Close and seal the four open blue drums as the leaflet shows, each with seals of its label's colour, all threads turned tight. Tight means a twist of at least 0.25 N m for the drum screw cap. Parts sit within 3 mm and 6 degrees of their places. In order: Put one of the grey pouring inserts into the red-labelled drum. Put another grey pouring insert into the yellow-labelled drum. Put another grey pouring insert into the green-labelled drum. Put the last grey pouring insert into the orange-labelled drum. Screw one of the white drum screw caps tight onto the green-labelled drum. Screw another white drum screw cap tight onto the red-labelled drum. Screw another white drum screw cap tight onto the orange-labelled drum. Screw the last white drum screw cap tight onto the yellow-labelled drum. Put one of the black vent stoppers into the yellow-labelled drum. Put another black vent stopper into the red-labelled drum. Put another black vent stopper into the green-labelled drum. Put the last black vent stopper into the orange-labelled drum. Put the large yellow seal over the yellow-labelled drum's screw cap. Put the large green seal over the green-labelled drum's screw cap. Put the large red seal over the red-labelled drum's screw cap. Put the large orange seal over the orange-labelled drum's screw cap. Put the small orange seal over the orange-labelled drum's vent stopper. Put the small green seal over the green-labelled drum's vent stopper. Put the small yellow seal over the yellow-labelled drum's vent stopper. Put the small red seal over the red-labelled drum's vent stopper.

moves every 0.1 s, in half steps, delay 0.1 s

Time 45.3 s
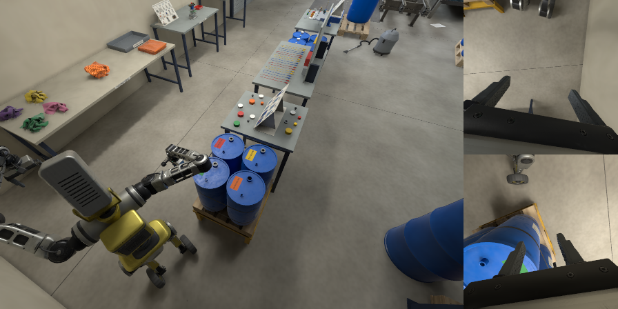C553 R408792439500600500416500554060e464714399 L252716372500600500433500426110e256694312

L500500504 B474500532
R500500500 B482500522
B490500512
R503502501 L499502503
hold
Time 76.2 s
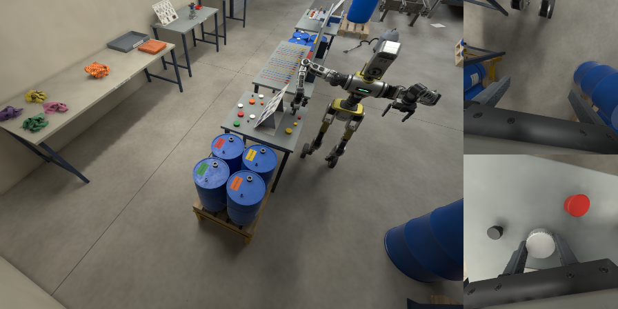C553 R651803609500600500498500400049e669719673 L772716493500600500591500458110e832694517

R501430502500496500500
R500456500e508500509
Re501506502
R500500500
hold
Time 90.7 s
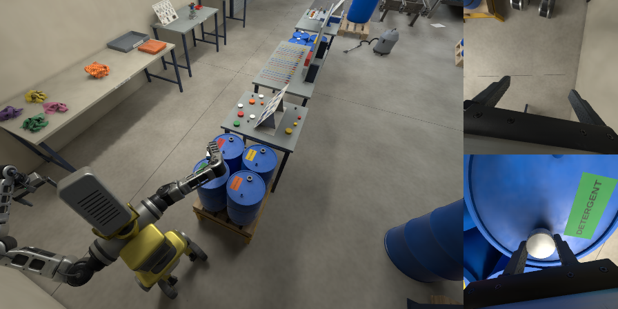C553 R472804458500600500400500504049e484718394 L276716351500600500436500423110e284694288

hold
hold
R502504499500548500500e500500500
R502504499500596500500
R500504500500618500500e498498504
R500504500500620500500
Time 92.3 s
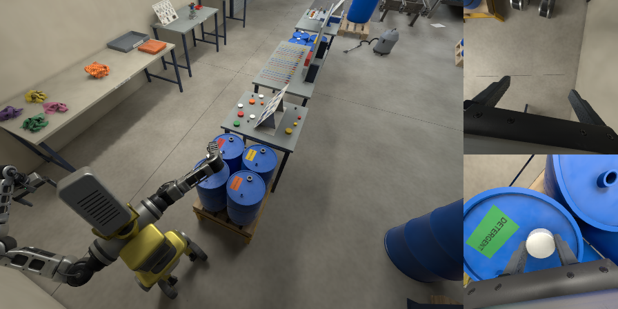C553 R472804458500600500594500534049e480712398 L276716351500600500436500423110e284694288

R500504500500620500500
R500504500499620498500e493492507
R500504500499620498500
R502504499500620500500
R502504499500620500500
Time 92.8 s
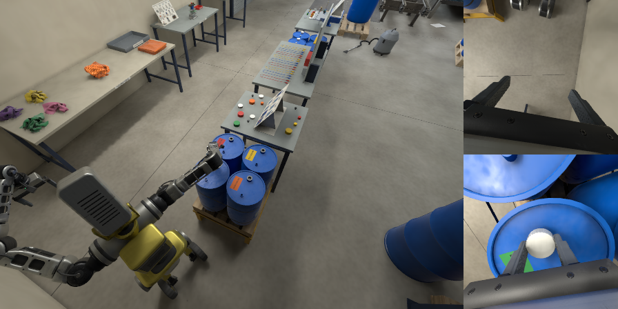C553 R472804458500600500580500440049e479709399 L276716351500600500436500423110e284694288

R502504499499620498500
R502504499500618500500e489490509
R502504499500618500500
R502504499500620500500
R502504499500620500500
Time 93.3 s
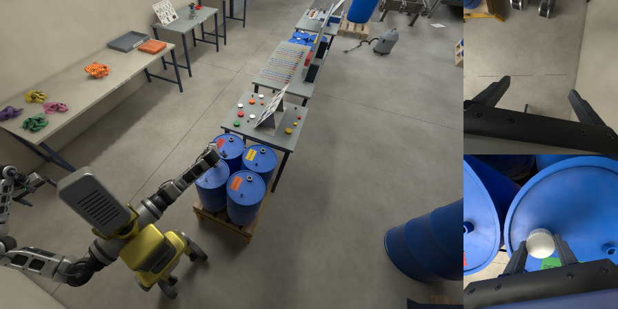C553 R472805458500600501473500404049e474704402 L276716351500600500436500423110e284694288

R502504499500620500500e484490513
R502504499500612500500
R502504499500572500500
R502504499500528500500
hold
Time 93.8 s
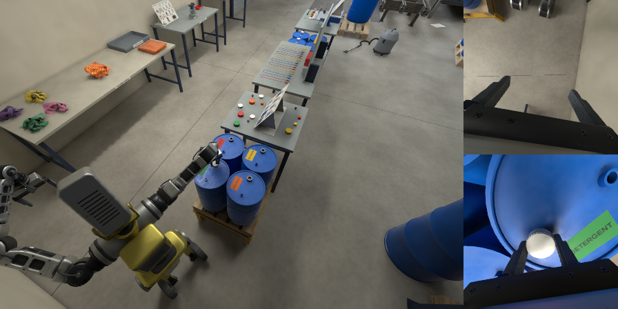C553 R472805458500600501415500448049e471702404 L276716351500600500436500423110e284694288

hold
R502504499500500500514
R502504499500500500513
hold
hold
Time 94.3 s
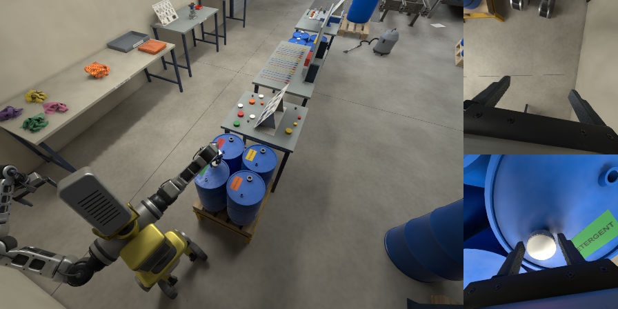C553 R473805458500600500414500448062e471702405 L276716352500600500436500423110e284694288

R498498501500492500500
R498498501500454500500
R500500500500412500500
R500500500500390500500
R500500500500386500500e520518487
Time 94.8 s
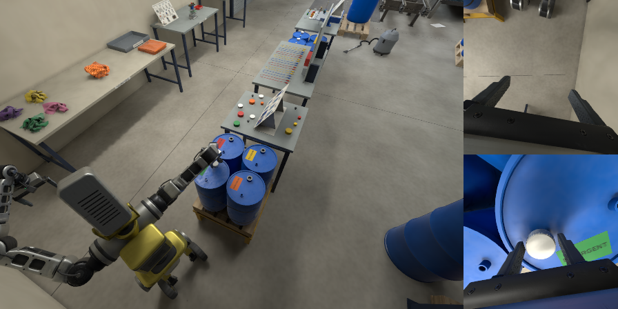C553 R472805458500600500454500411062e473703403 L276716351500600500436500423110e284694288

R500500500500386500500
R500500500500386500500
R500500500499386498500
R500500500499386498500e513518491
R500500500500386500500
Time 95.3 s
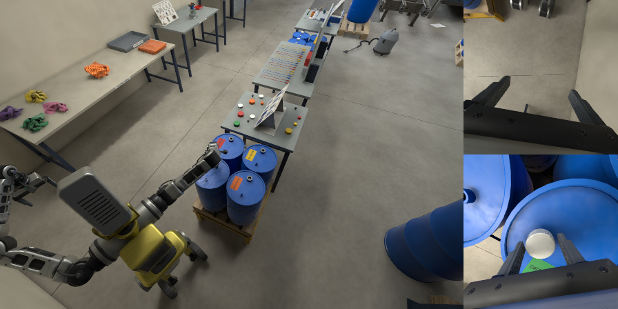C553 R472805458500600500546500411062e476707401 L276716351500600500436500423110e284694288

R500500500501388502500
R500500500500388500500
R500500500500386500500
R500500500500386500500e511514491
R501498502500386500500
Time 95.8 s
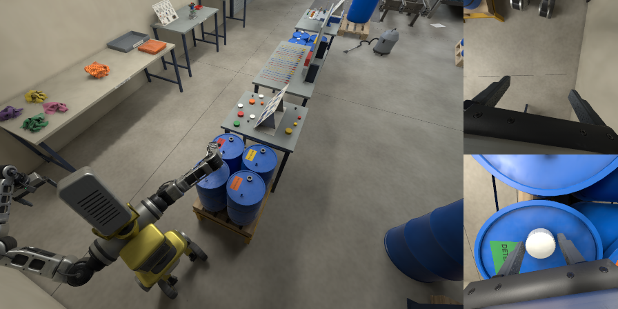C553 R472805458500600500600500506062e480711398 L276716351500600500436500423110e284694288

R500500500500386500500
R500500500500386500500
R500500500500386500500e509514492
R500500500500386500500
R500500500500386500500
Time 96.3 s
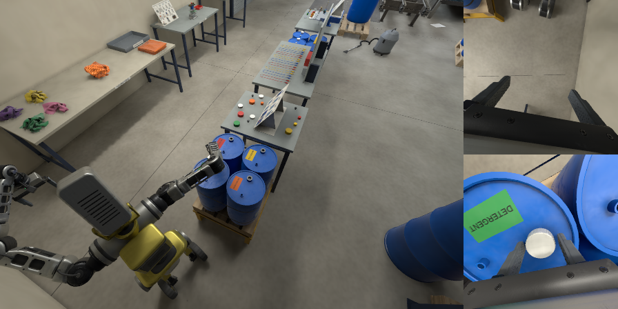C553 R472805458500600500543500590062e482714396 L276716351500600500436500423110e284694288

R500498500500386500500
R500498500500386500500
R502500499500386500500e507516496
R500500500500388500500
R500500500500388500500
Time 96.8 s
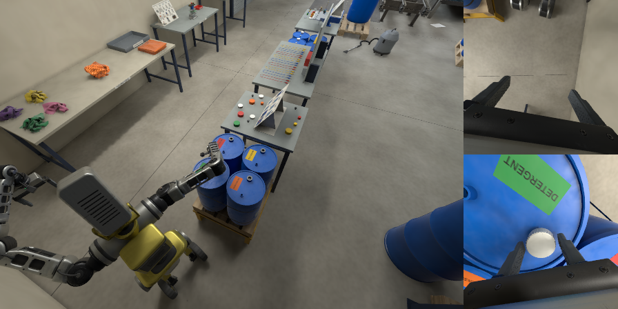C553 R472805458500600501443500582062e483717395 L276716351500600500436500423110e284694288

R500500500499386498500
R500500500500394500500e505514497
R500500500500432500500
R500500500500476500460
R500500500500496500460
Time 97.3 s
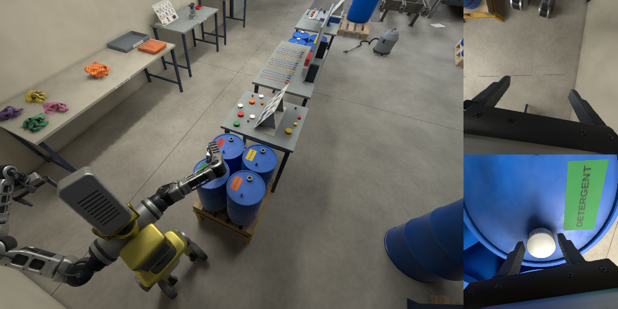C553 R472805458500600501403500524062e484719394 L276716351500600500436500423110e284694288

R500500500500500500460
R500500500500502500490
R500500500500510500490
R500500500500548500490
R500500500500592500500
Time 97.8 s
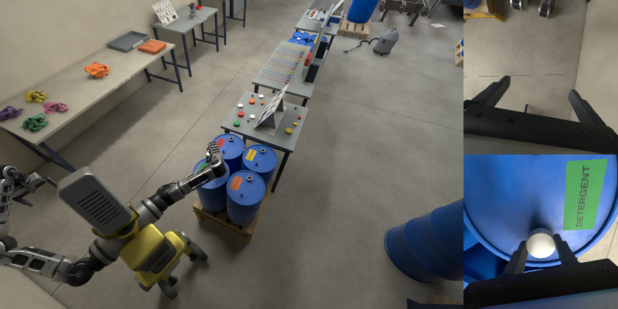C553 R472805458500600500407500538049e484718394 L276716351500600500436500423110e284694288

R500500500500614500500
R500500500500618500500e496494505
R500500500500620500500
R500500500500620500500
R502500499500618500500
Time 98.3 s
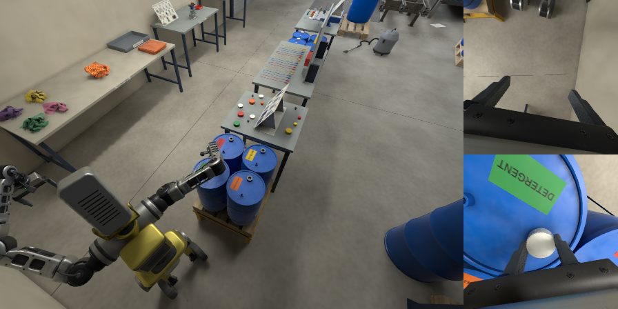C553 R472805458500600500490500600049e482715396 L276716351500600500436500423110e284694288

R500500500500618500500e496494505
R500500500500618500500
R500500500500618500500
R500500500500618500500
R500500500500620500500e495492503
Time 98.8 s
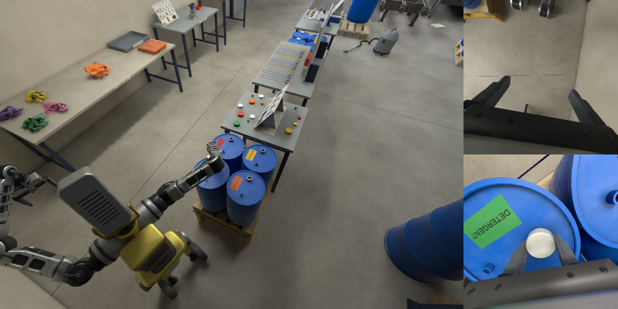C553 R472805458500600500584500554049e481712398 L276716351500600500436500423110e284694288

R500500500500620500500
R500500500500618500500
R500500500500618500500
R500500500500618500500e493490507
R500500500500618500500
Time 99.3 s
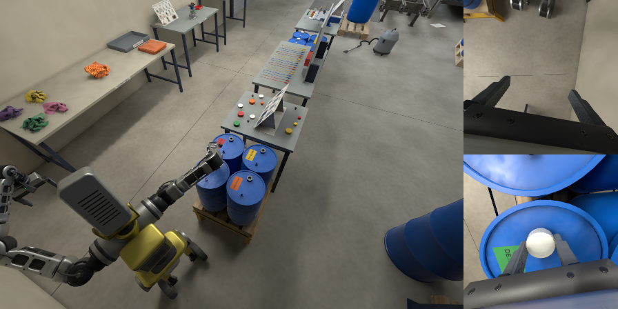C553 R472805458500600500591500460049e479710399 L276716351500600500436500423110e284694288

R500500500500620500500
R500500500500620500500
R500500500500618500500e490488507
R500500500500618500500
R500500500500618500500
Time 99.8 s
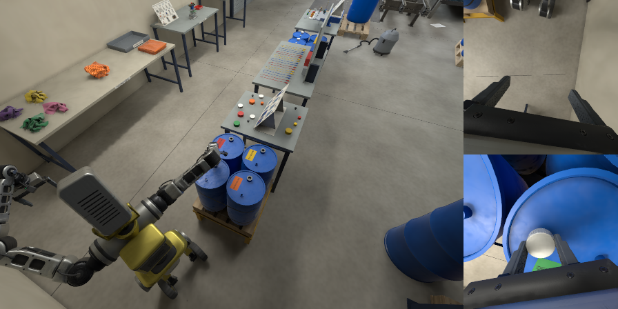C553 R472805458499600500505500400049e476706401 L276716351500600500436500423110e284694288

R500500500500618500500
R500500500500618500500e486488511
R500500500500620500500
R500500500500612500500
R502500499500570500500
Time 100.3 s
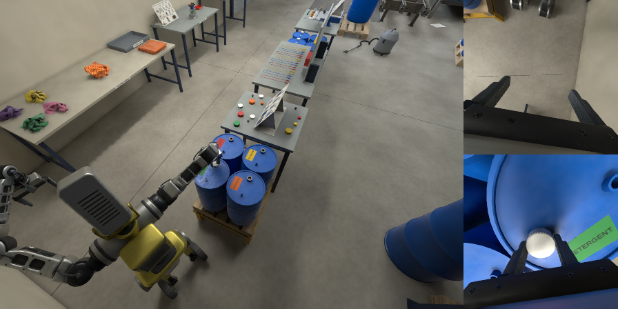C553 R472806458500600500409500458049e471702405 L276716351500600500436500423110e284694288

hold
R500500500500504500500
hold
hold
R500500500500500500514
R502500499500500500513
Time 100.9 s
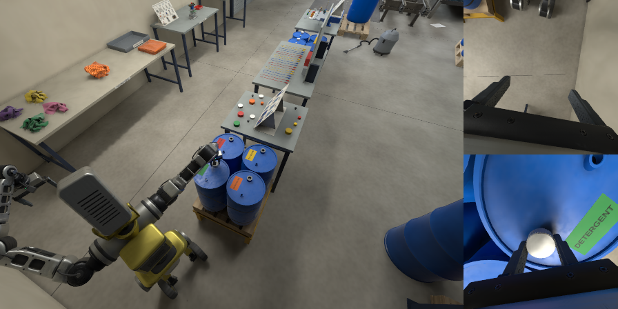C553 R472806458500600500405500469049e470701405 L276716351500600500436500423110e284694288

hold
hold
R498500501500492500500
R498500501500452500500e512510492
R500500500500408500500
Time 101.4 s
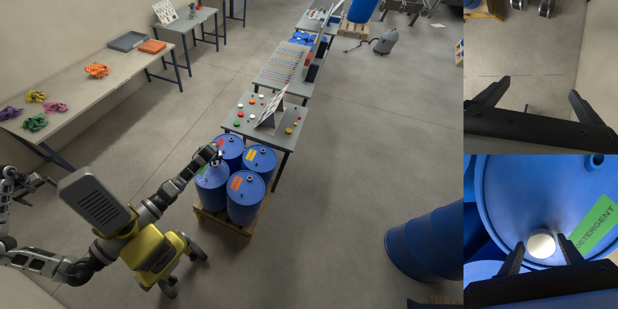C553 R472806458500600500407500463062e471702405 L276716351500600500436500423110e284694288

R500500500500386500500
R500500500500384500500
R500500500500384500500e518518488
R502500499499382498500
R500500500500382500500
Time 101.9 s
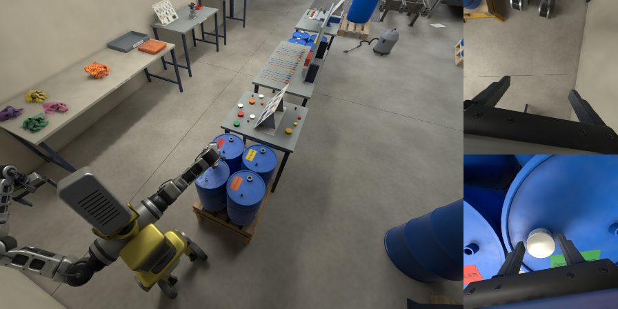C553 R472805458499600500475500403062e475705402 L276716351500600500436500423110e284694288

R500502500500384500500
R500500500500384500500e514516489
R500500500500390500500
R500500500500430500500
R500500500500476500460
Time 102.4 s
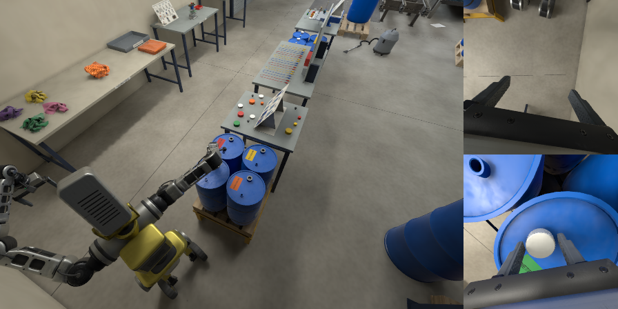C553 R472806458500600500577500437062e478709400 L276716351500600500436500423110e284694288

R500500500500498500460
R500500500500500500460
R500500500500500500490
R500500500500508500490
R500500500500548500490
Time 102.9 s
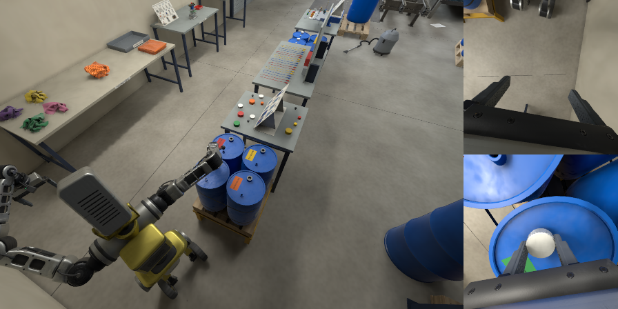C553 R472806458500600500580500440048e478709400 L276716351500600500436500423110e284694288

R500500500500590500500
R500502500500610500500e490488507
R500502500500614500500
R500502500500614500500
R500502500500612500500e489488509
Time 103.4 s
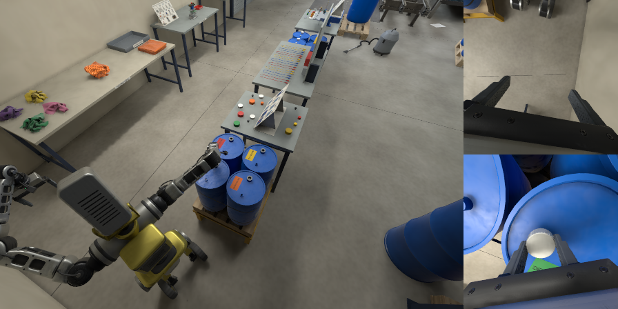C553 R472806458499600500506500400048e475706402 L276716351500600500436500423110e284694288

R500502500500600500500
R500502500500586500500
R500502500500576500500
R500500500500564500500
R500500500500540500500
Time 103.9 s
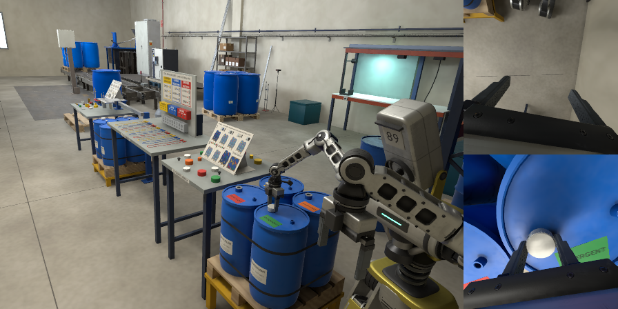C518 R560692622499600500534500406050e608589596 L560602398500600500537500407110e620580375

hold
hold
hold
R500500500500502500521
hold
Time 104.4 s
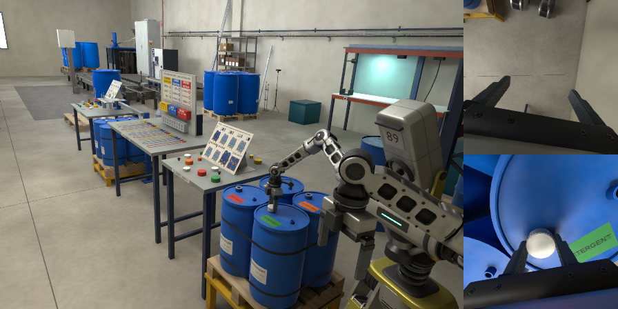C518 R560692621499600500524500403049e607589596 L560602398500600500537500407110e620580375

hold
hold
hold
hold
Re509510505
Re519518511
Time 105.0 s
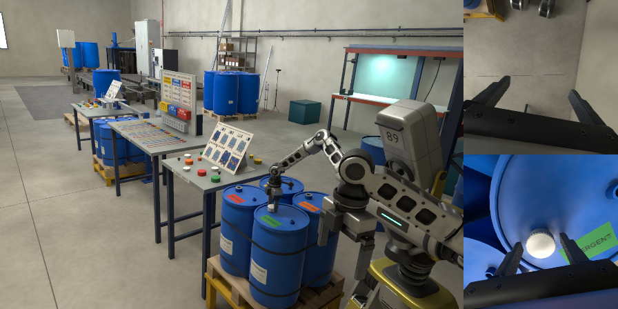C518 R560692622500600500523500403070e608589596 L560602398500600500537500407110e620580375

Re523522513
Re523524513
Re525526512
R500500500e524526511
Re522526510
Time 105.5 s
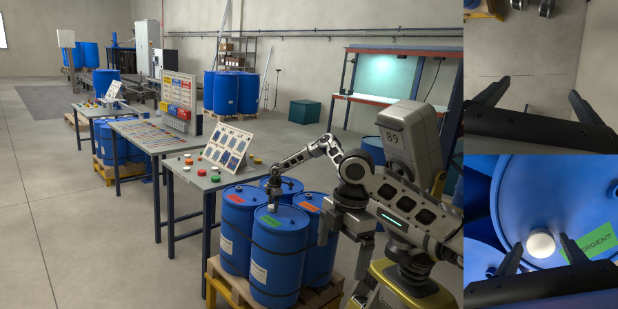C518 R560692621499600500523500403070e615595599 L560602398500600500537500407110e620580375

Re522528510
Re520530509
Re518532508
Re521534507
Re519532506
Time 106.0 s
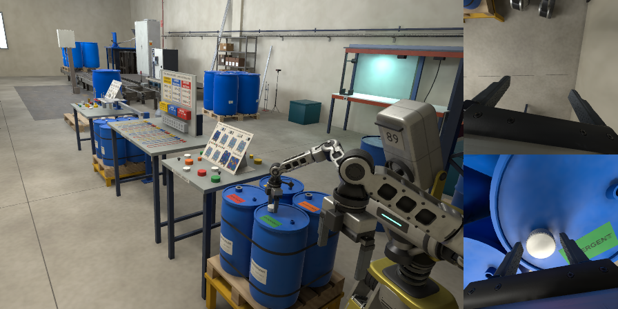C518 R560692622499600500523500403070e619602601 L560602398500600500537500407110e620580375

Re516530504
hold
hold
hold
hold
R500468500
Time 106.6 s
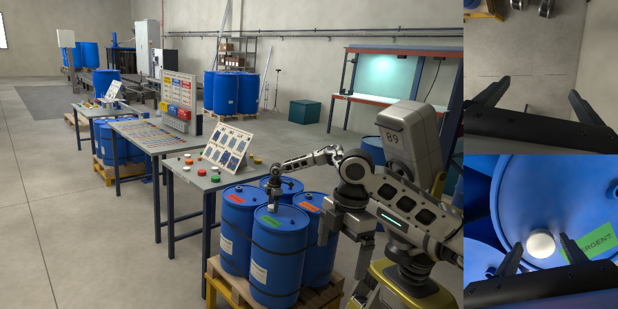C518 R560692622499600500523500403070e623607602 L560602398500600500537500407110e620580375

R495436497500492500500e519494499
R478432479500464500500
R457448458500436500500
R441472442500422500500
R430490432500420500500
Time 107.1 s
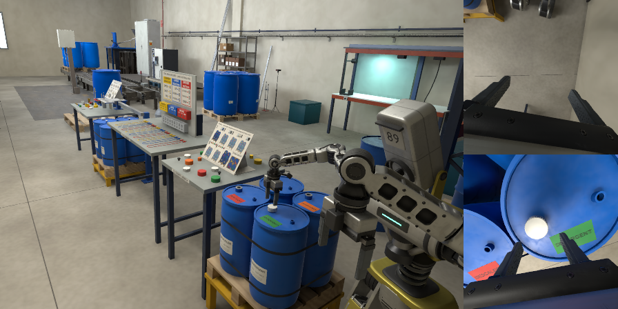C518 R553678616499600500553500415070e621606602 L560602398500600500537500407110e620580375

R428500428500422500500
R428502428500422500500e434524496
R428500431500422500500e431530492
R428498431500422500500
R428500431500422500500
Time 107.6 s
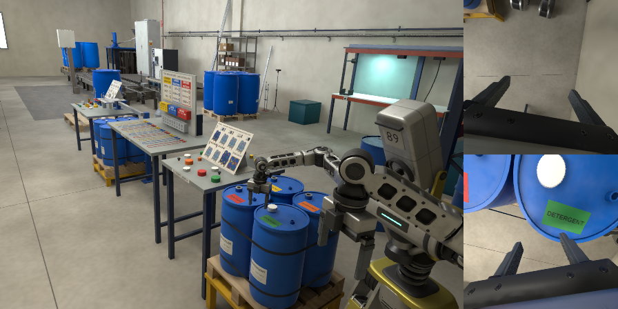C518 R534678597500600499596500473070e603612600 L560602398500600500537500407110e620580375

R428502431500420500500
R428500431500420500500
R427500430500422500500
R428500428500422500500
R429500429499422502500
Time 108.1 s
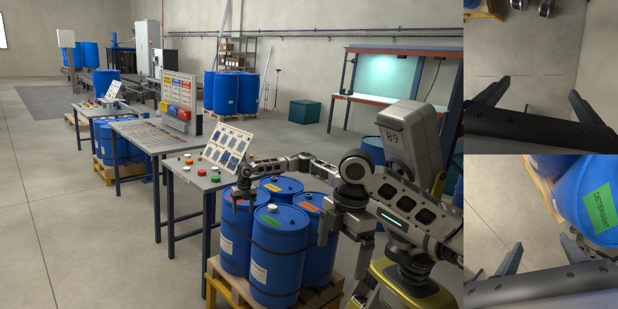C518 R514678578501600500589499545070e582618591 L560602398500600500537500407110e620580375

R428500431499422502500
R430500432501422503500
R433500436501426503500
R444500444500436500500
R465500467500462500500e468496462
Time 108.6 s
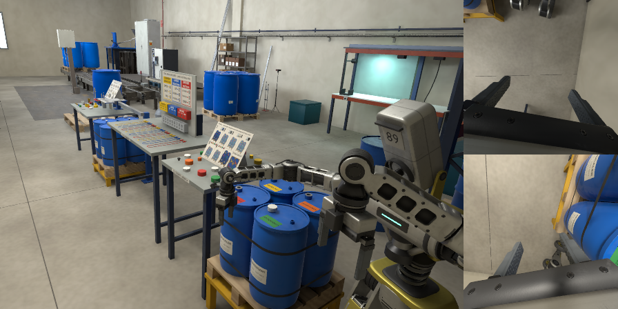C518 R497678562500600500544500590070e567622579 L560602398500600500537500407110e620580375

R488500489
hold
hold
hold
hold
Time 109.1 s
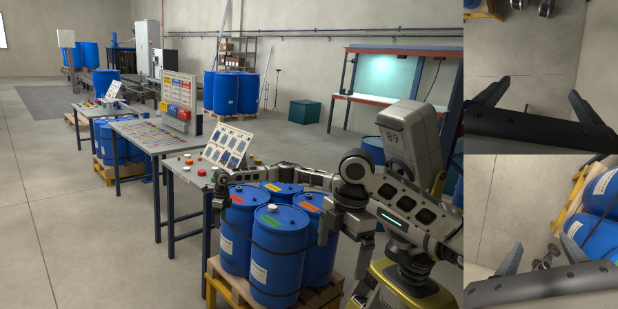C518 R493678558500600500529500596070e563622574 L560602398500600500537500407110e620580375

B501500499
B504500497
B508500495
B512500492
B515500489
B519500486
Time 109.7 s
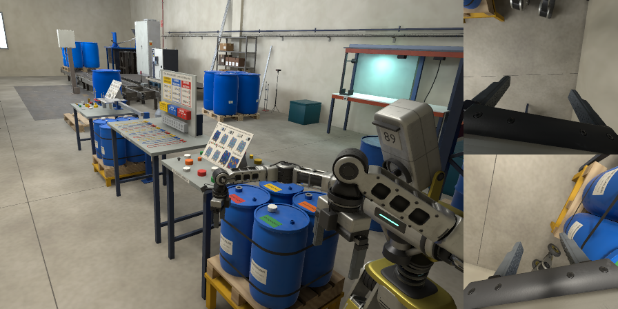C518 R491678559500600500531500595070e561622574 L555602398500600500535500407110e614580374

B523499483
B527499480
B531499478
R501500503 B535500476
B538499473
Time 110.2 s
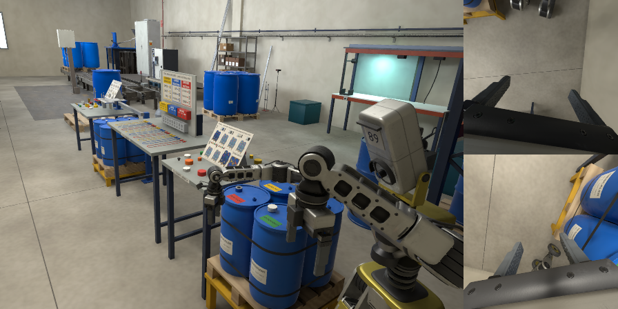C518 R484678566500600500537500593070e554622576 L536602401500600500529500404110e591580372

L497500501 B541499470
B544499468
B548499466
B551498463
B554498461
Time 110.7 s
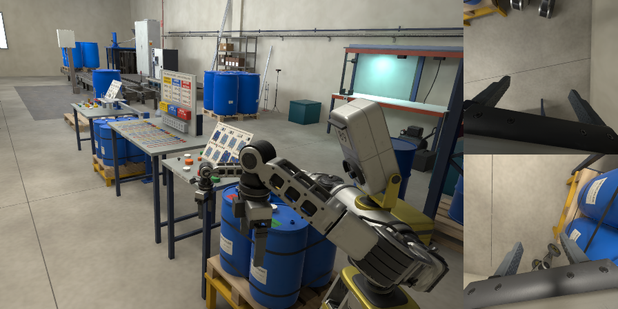C518 R473677578500600500548500588070e543622580 L505602408500600500517500401110e555580373

B556498459
B559498458
B562497456
B564497454
B566497452
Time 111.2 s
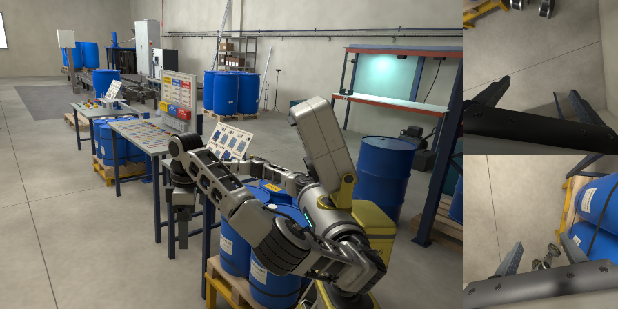C518 R460677596500600500561500579070e530622587 L465602423500600500501500400110e508580381

B568497451
B570497450
B571497449
B572497448
R502500501 B574496447
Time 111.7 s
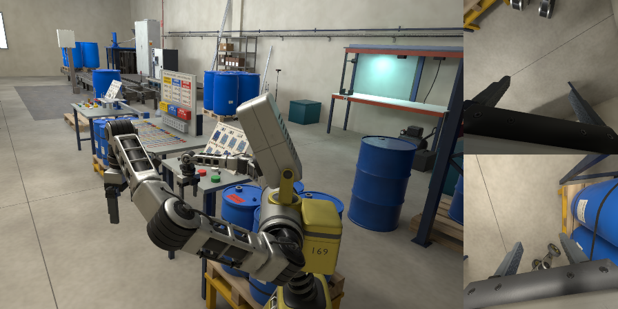C518 R449678620500600500575500566070e516622598 L422602448500600500483500402110e455580400

B575496446
B576496446
L501500503 B576496445
B576496445
B576496445
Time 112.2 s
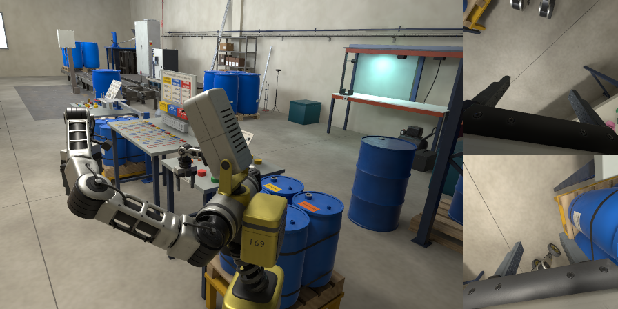C518 R443677647500600500587500549070e504622612 L381602485500600500463500407110e404580431

B577496445
B577496445
B576497445
B575497446
B574496446
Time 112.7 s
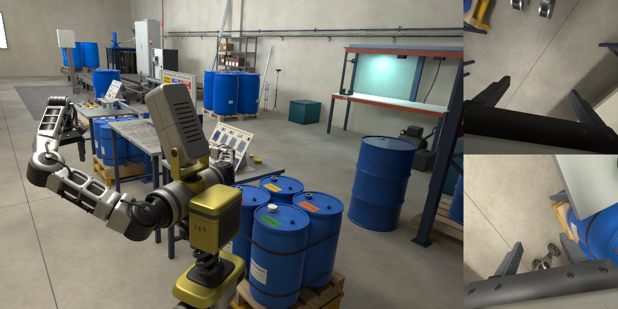C518 R442678676500600500595500530070e494622629 L348602530500600500445500417110e359580472

B573496447
B572497448
B571497450
B569497451
L500500500 B567497452
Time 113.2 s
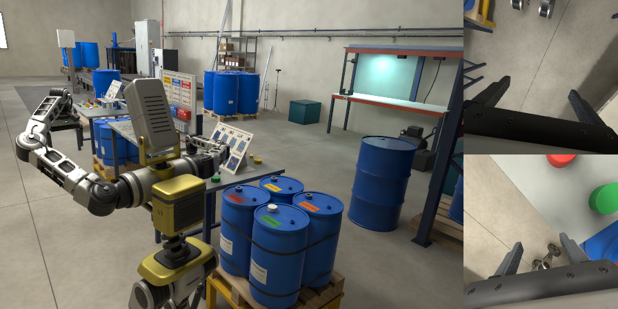C518 R446677702500600500599500511070e488622646 L326602578500600500429500429110e326580518

B565497453
R500500500 B563497455
B560498456
B558498458
B555498460
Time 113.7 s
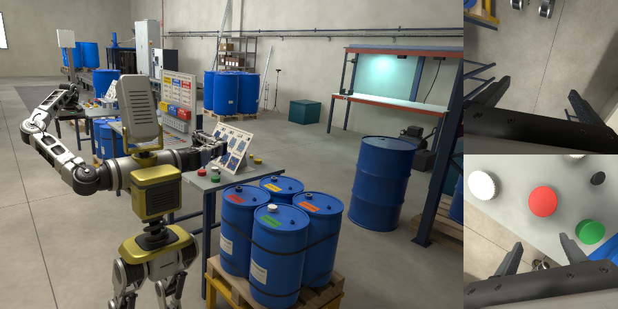C518 R454678725500600500600500494070e486622662 L314602623500600500418500442110e304580563

B552498463
B549498465
B546499467
B543499469
B540499471
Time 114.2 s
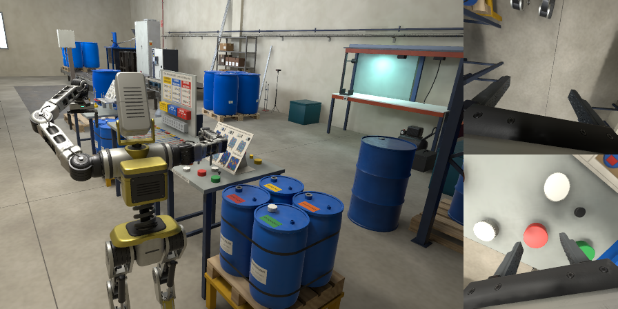C518 R463678741500600500598500481070e487622674 L311602659500600500411500454110e293580600

L501500498 B536499474
R500500500 B533499476
B529500479
B525500482
R497500501 L499500497 B521500485
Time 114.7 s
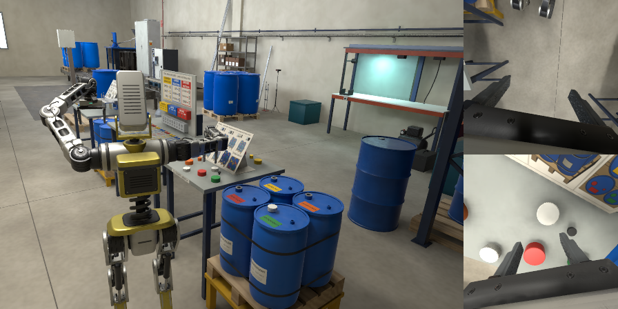C518 R471678751500600500596500472070e488622682 L312602683500600500407500462110e289580624

L499498497 B518500487
B514500490
B510500493
B505500496
hold
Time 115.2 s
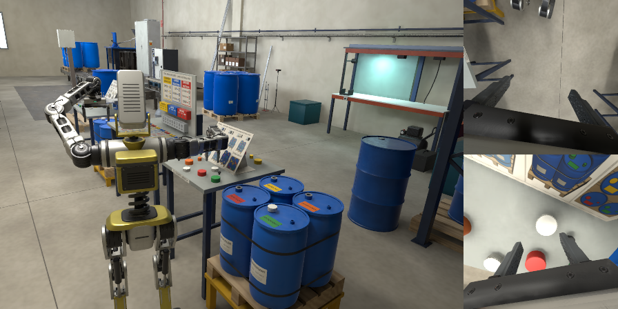C518 R474678756500600500595500468070e488622685 L312602693500600500406500466110e287580634

hold
hold
R500500500
hold
hold
R514508503
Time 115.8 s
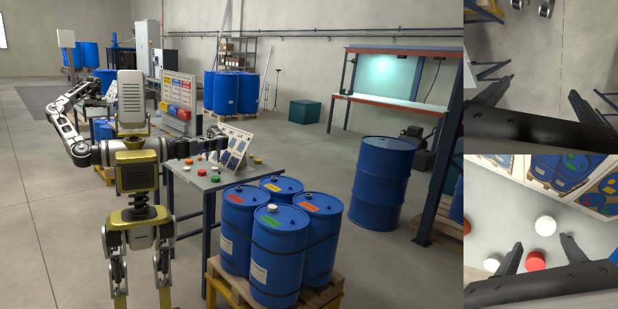C518 R474678755500600500595500468070e488622685 L312602693500600500406500466110e287580634

R526520507
R523536508
R511548504
R504554502
R500552500
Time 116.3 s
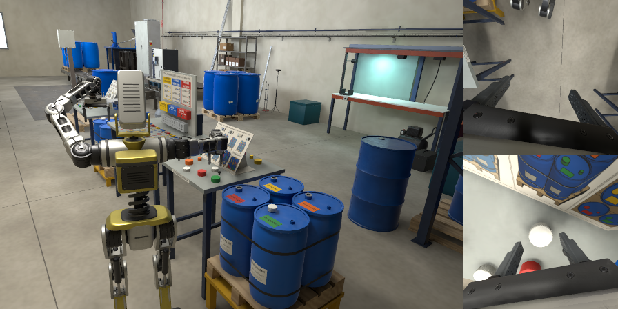C518 R478688757500600499595500468070e486625686 L312602693500600500406500466110e287580634

R500540500
R500524500
R500510500
hold
hold
